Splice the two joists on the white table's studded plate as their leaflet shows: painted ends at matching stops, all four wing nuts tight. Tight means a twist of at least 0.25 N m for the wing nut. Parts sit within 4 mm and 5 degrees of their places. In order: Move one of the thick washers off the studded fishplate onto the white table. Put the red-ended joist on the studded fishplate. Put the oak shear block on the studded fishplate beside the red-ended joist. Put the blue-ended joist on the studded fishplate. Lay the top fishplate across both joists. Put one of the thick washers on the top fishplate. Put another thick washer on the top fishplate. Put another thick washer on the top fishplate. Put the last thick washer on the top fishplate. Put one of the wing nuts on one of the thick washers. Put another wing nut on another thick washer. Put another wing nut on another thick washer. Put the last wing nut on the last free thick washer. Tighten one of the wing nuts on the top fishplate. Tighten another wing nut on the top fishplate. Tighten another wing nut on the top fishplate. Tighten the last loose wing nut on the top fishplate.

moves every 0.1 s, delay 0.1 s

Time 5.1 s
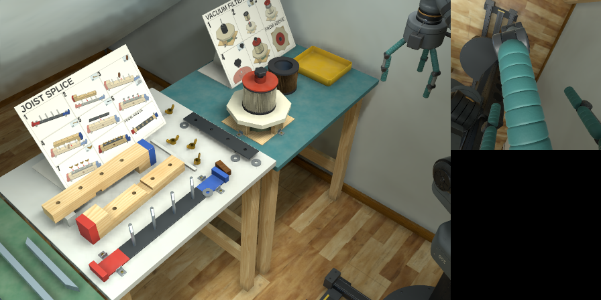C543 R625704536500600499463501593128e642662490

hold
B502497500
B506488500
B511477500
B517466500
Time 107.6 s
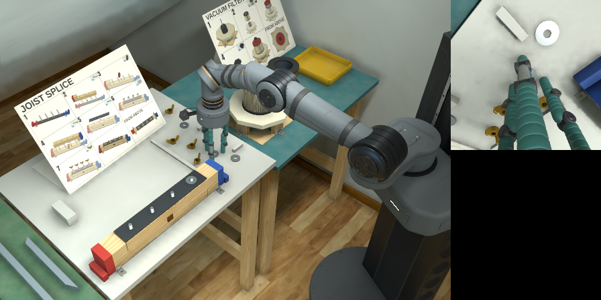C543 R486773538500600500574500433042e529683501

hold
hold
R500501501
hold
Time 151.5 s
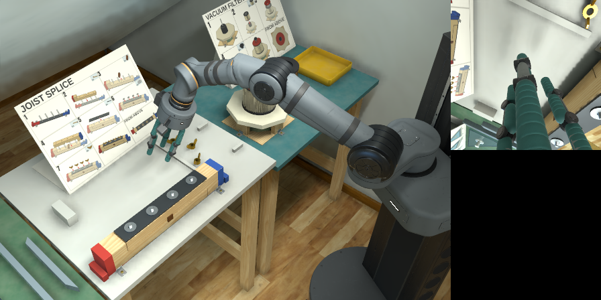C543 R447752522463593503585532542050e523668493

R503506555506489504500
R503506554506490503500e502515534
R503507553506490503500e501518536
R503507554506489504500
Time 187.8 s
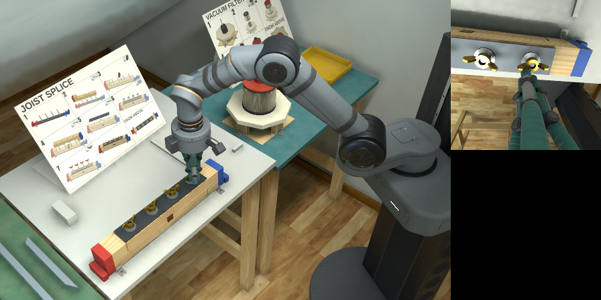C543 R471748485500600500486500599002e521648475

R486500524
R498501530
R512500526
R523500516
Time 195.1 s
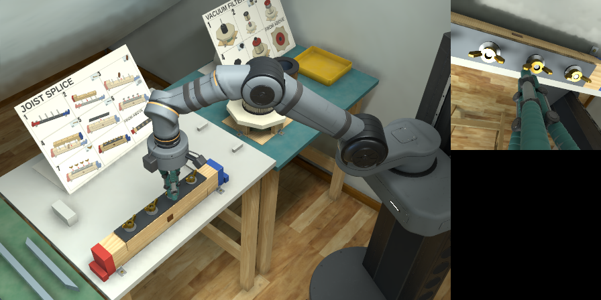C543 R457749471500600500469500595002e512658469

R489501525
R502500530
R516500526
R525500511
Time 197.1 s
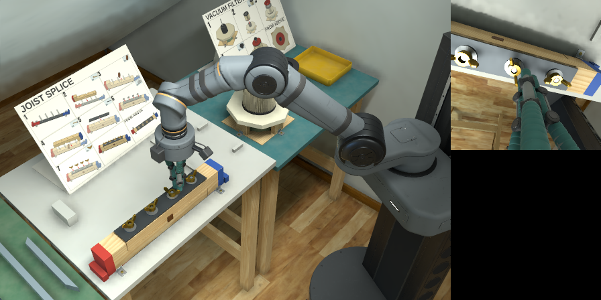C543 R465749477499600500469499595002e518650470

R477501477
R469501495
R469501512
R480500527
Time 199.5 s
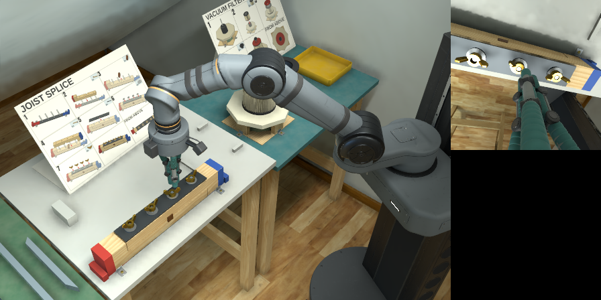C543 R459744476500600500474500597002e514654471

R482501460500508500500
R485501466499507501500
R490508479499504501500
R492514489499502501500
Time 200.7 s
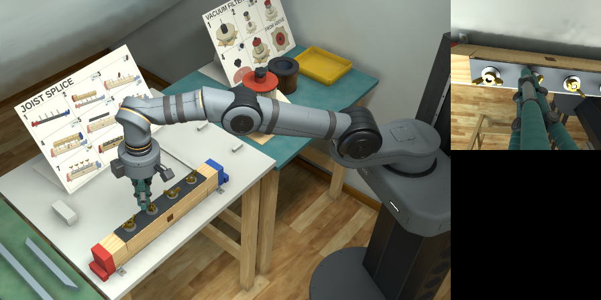C543 R442748467496600499486500599002e505671470

R527500495e514475486
R523500481500500498500
R511500472
R496500472
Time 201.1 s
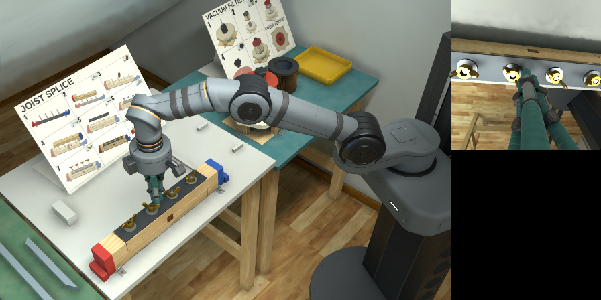C543 R451748464499600499486500599002e510664464

R482501480500500501500
R473500489499499504500
R473500505499499506500
R477500520499500507500
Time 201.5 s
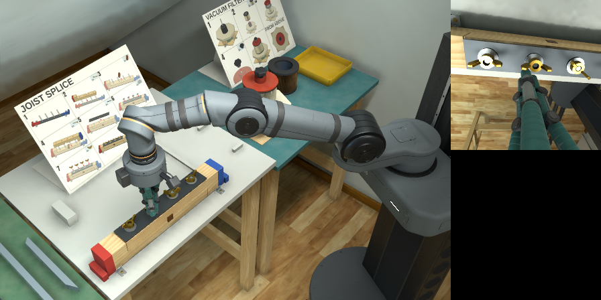C543 R445749457498600501486499599002e505674464

R491499527499500502500
R504501530500500498500
R517502523500500496500
R527500509501500496500
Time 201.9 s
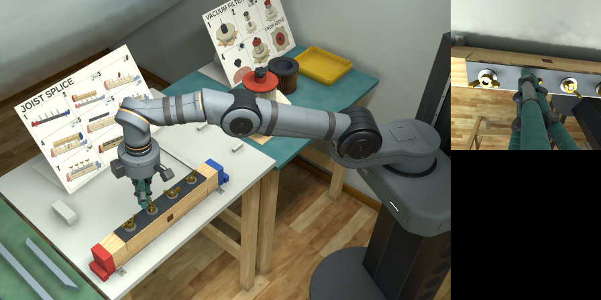C543 R442749467496600499486501599002e505671470

R526499490502500497500
R521500477
R506501472
R492501473
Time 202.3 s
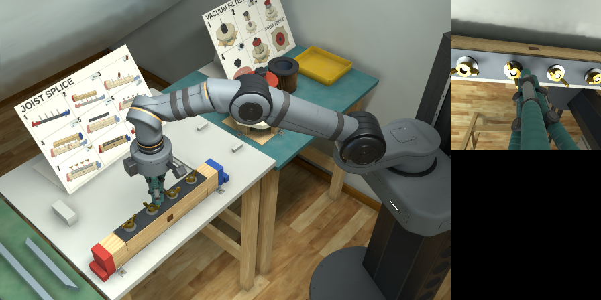C543 R451749463499600501486499599002e509664463

R480500484499500502500
R472500493498499505500
R474500510498500506500
R483501523499500504500
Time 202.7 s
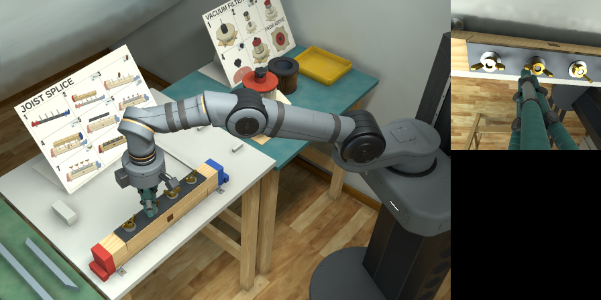C543 R444749457497600500486499599002e505674464

R496500528500500500500
R508501530501500497500
R520501518501500496500
R527500502500500497500
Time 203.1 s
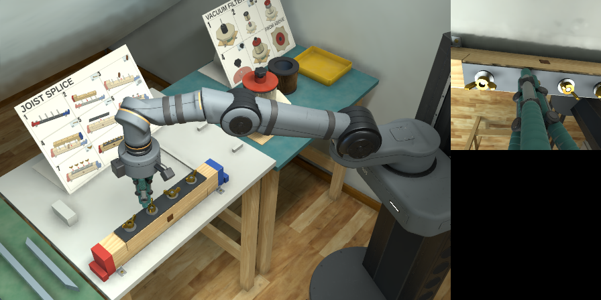C543 R444749468498600500486500599002e505670470

R524499485
R515500475
R502500471
R487501475
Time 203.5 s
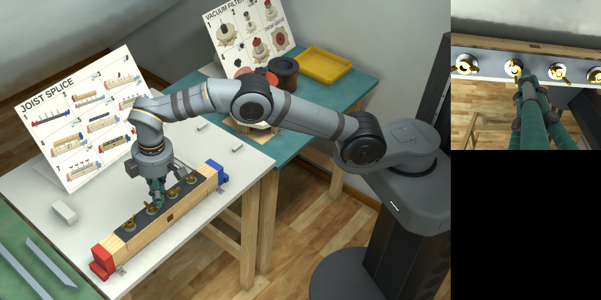C543 R452749462499600500486500599002e509664464

R476500486499500502500
R472500500499500505500
R476500515499500506500
R485500526
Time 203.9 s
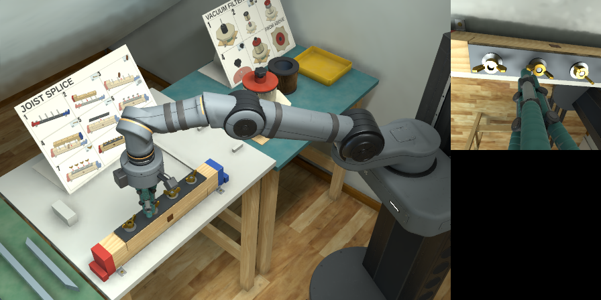C543 R443749458497600499486500599002e504675465

R498500530501500500500
R512501529502500496500
R522501515502500496500
R527500500501500497500e516470489
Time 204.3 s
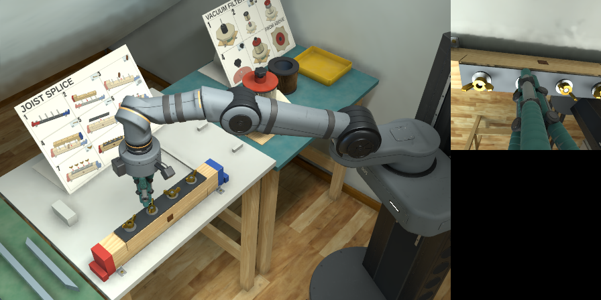C543 R444750469498600499486500599002e505670470

R525500486
R518500477
R505500476
R495500478
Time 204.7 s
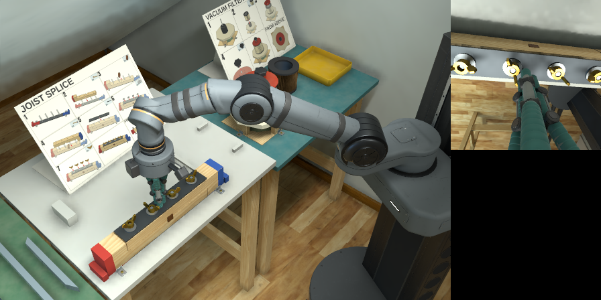C543 R452749463500600500486500599002e510663463

R491501484
R489501489
R487500497
R485500503
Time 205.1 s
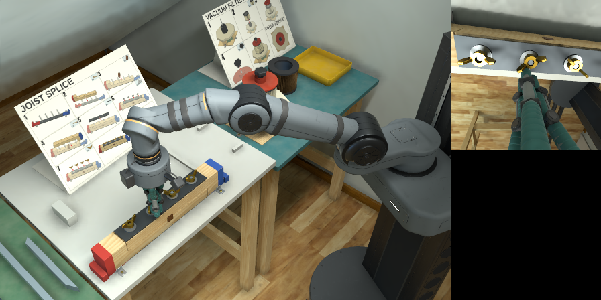C543 R449750457500600500486500599002e506670462

R485500508499500502500
R485500514499500504500
R487500516
hold
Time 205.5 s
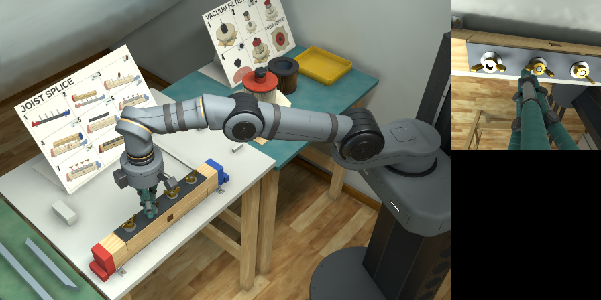C543 R446750457499600498485502599002e504675464

R490500515
hold
hold
R495499508
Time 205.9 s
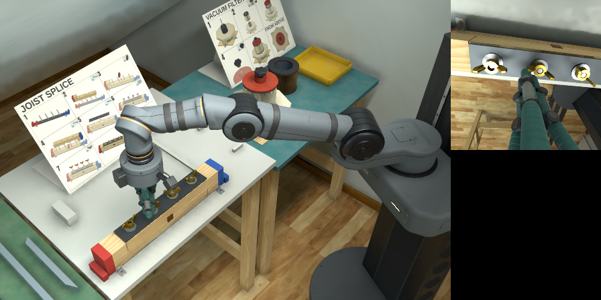C543 R445750457499600497485502599002e504675465

R499497501
R498488498502498503500
R494481498501494504500
R484484498501486507500
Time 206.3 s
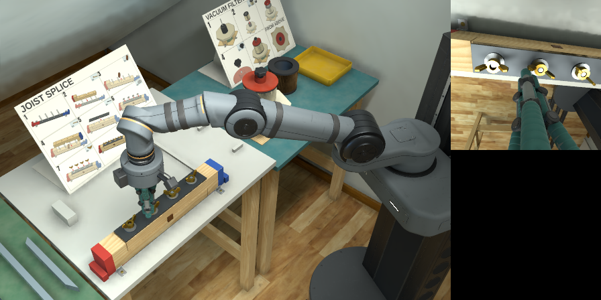C543 R444747456496600499483500599002e506669463

R476493495501478509500
R470498493502473511500
R470501494502474511500
R477507495502481509500
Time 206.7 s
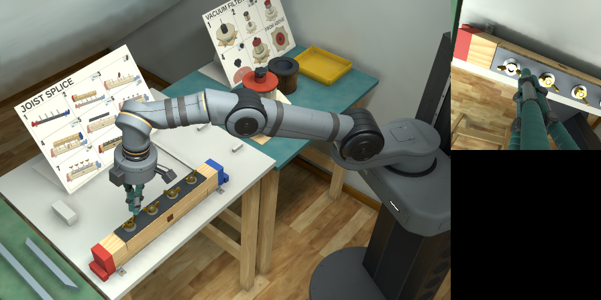C543 R434744454483599498452494587002e505672463

R487513498502489506500
R504511503501495499500
R519505507501499493500
R525502499501500491500
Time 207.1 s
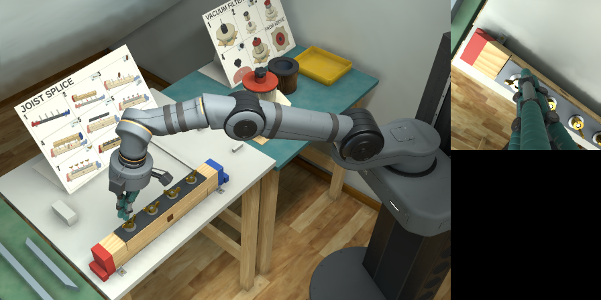C543 R432748454480598497439490579002e506671463

R526503487501500491500
R513502475
R500501471500500501500
R487499475499500506500
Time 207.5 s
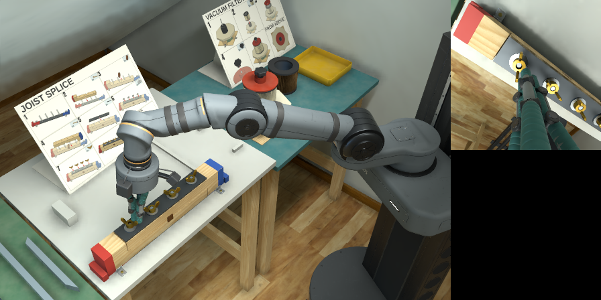C543 R439749449488599498439494579002e506672458

R477498483498500510500
R474498501499500509500
R478498516499500507500
R487499528499500504500
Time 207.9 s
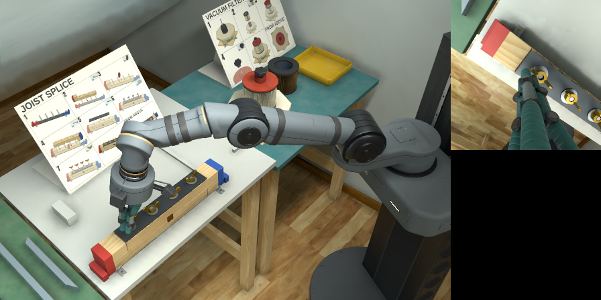C543 R431748444477597496439489579002e506673458

R501500532500501498500
R514502525502500493500
R524504512502500490500
R527504497503501490500
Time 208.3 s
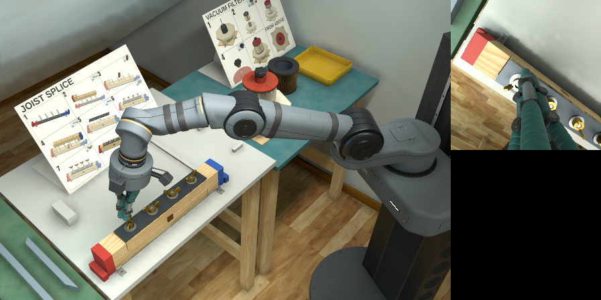C543 R432748454481598497439491579002e505672463

R523503482501500493500
R509501473500500499500
R497500471499500503500
R483498477498499507500
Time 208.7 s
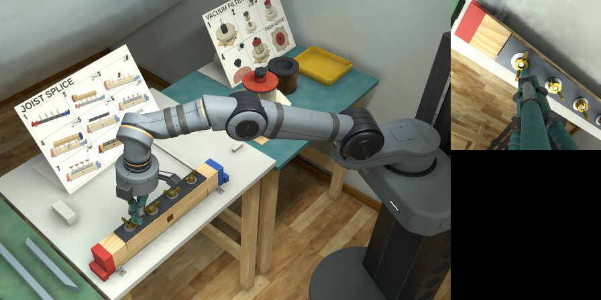C543 R439749448487599499439493579002e506671458

R474498486498499510500
R473499506498500510500
R481498521498500506500e498503511
R491499530500500502500e497502515
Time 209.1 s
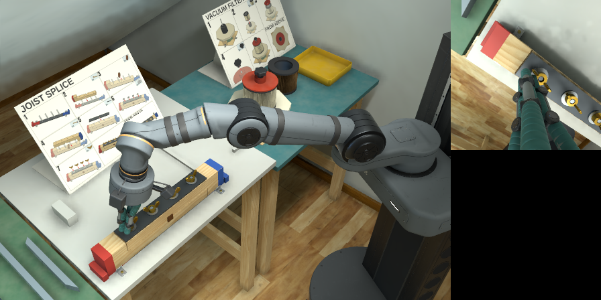C543 R431748445477597496440489579002e506673458

R503501531502500497500
R517503521503500492500
R525503507502500490500
R527503493502501491500
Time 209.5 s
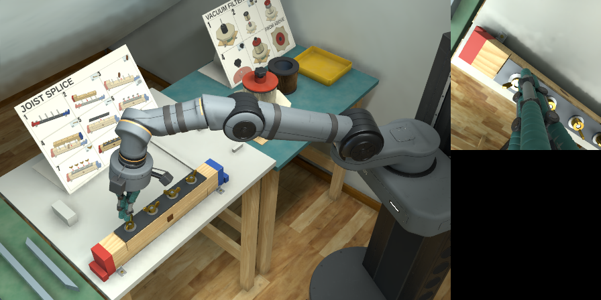C543 R433749454483598497439492579002e505673463

R519501478500500495500
R506500471500500499500
R492499472500500504500
R481498480498499508500
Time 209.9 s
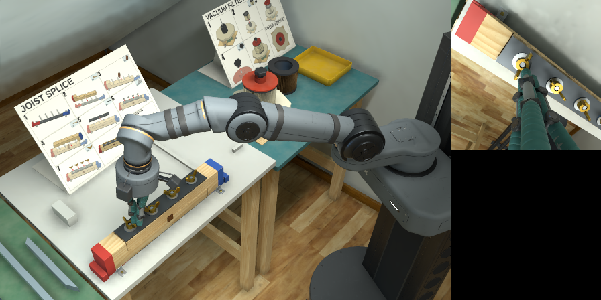C543 R438749448487599499440493579002e506673457

R474498489497498510500
R476499509498500508500
R482499524498500505500
R495500531500500500500
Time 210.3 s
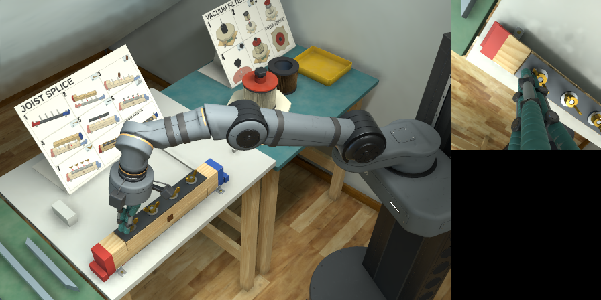C543 R430749445476597496440489579002e505674459

R509501530502500495500
R522503516502500491500
R527504502502500490500
R525504488501500491500
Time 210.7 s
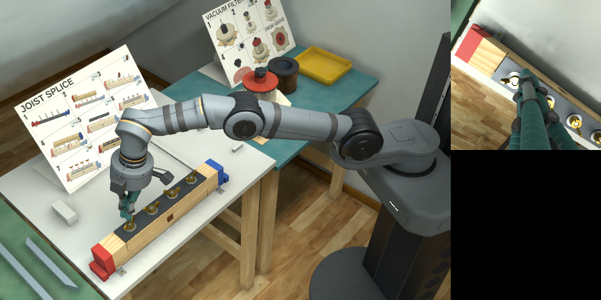C543 R434749455484599498439492579002e505672463

R518502475
R502501469500500501500
R488500469499500506500
R474499480498499511500
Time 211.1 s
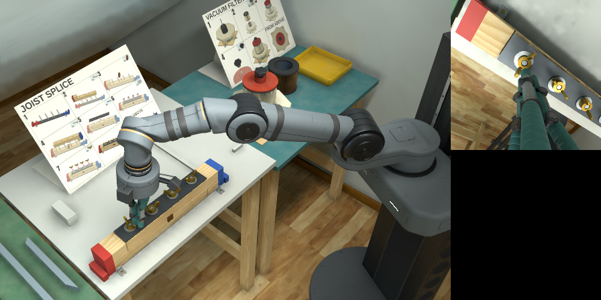C543 R439750446487599498439493579002e506673456

R467497500497500512500
R473497519497500509500
R481499531
R495499531500500500500
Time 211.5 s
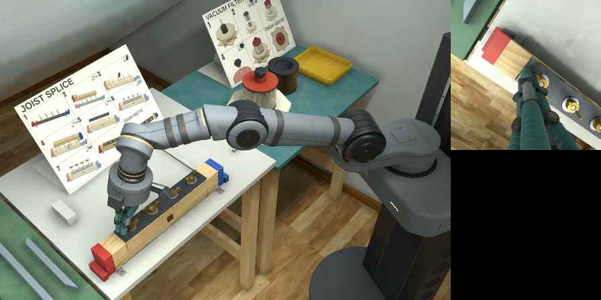C543 R428749446474596495439488579002e505674460

R507499526501501497500
R511499516502501496500
R512500508502500495500
R514502501501500495500
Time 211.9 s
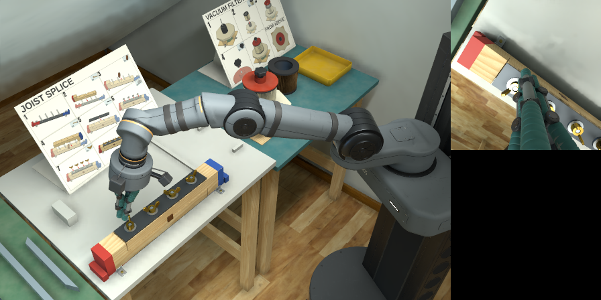C543 R430749455478597496440489579002e505672464

R516502496500500496500
R517501489
R517501484
R514501483
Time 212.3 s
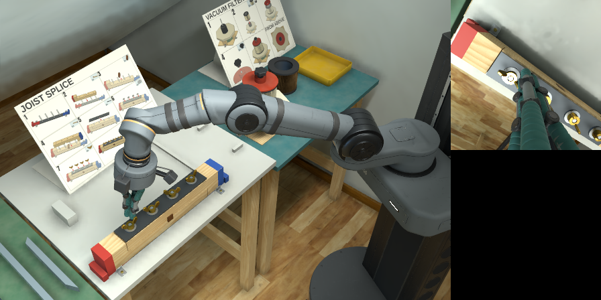C543 R435749455480598498440490579002e508666462

hold
hold
hold
R505502491
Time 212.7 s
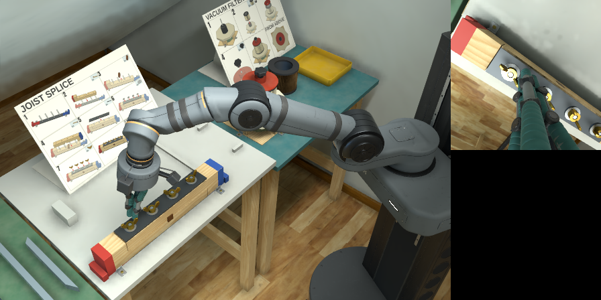C543 R435749455480598499440489579002e508665462

R502500497
R502493500
R502484501
R503477501500500500500
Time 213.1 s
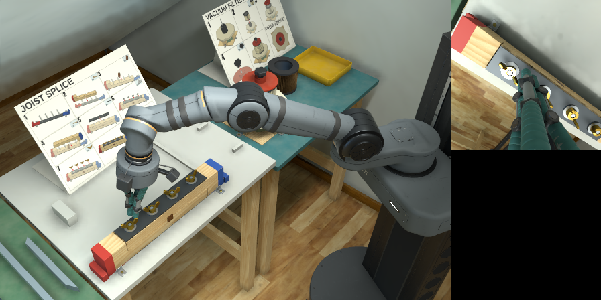C543 R436746455482598497439491579002e508666464

R505476502
R503486502
R501496501
hold
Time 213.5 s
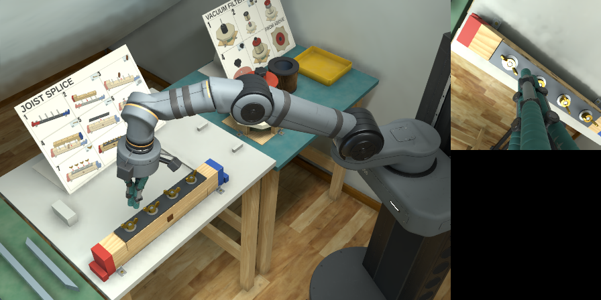C543 R437740456483598497439492579002e509663464

hold
R516489501501500497540
R532478504501500494540
R542470505501500492540
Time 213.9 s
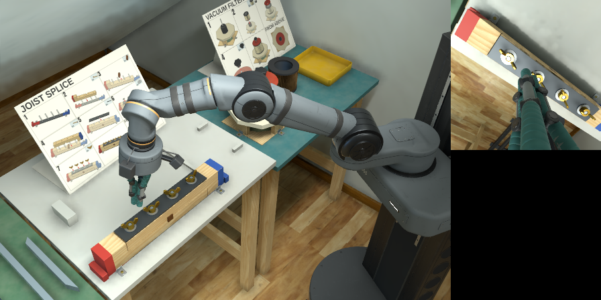C543 R444735457486599498439493579006e512656464

R546469506501500490540e521472498
R542473505501500491540e519477497
R534479503502500492540e515483500
R521488502501500494539
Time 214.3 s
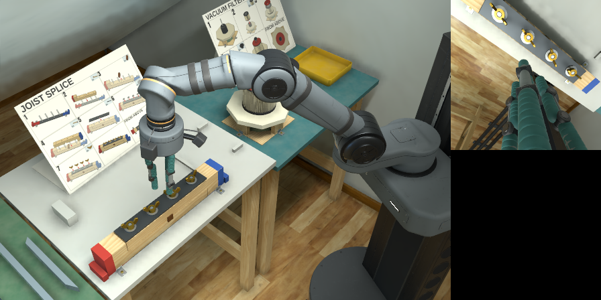C543 R461723459497600499438499579040e521645464

hold
hold
hold
hold
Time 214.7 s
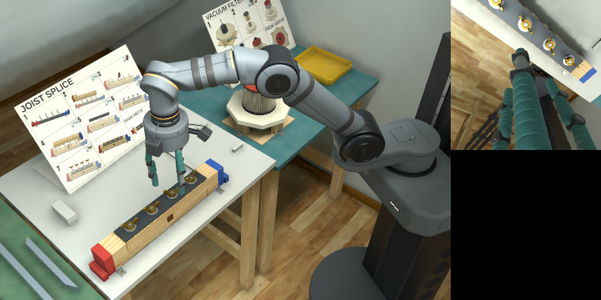C543 R463722459500600500438500579070e521645464

hold
hold
hold
hold
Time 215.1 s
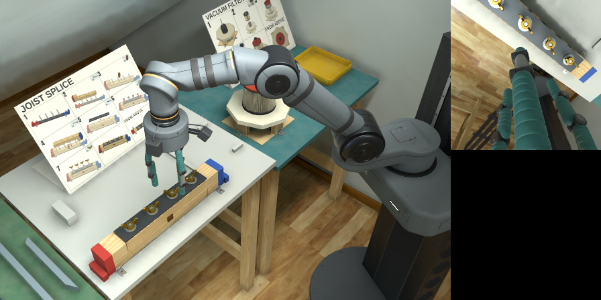C543 R463722460500600500438500579070e521645465

hold
hold
hold
hold
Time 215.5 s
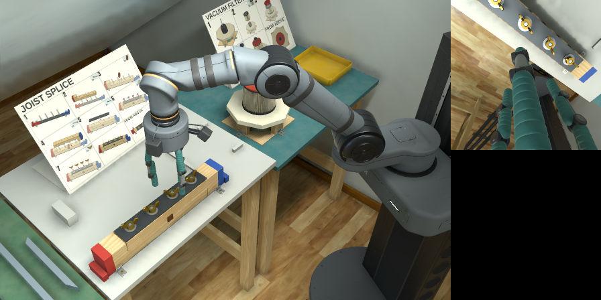C543 R463722460500600500438500579070e521645465

done
